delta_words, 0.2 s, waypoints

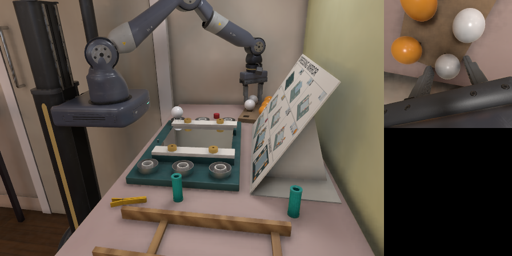R 254 323 1118, 0 100 0, -95 0 -32, 57. Base. Camera 375, -2 37 93, 100 5 0

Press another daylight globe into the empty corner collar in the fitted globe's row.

R down 6 B500500500
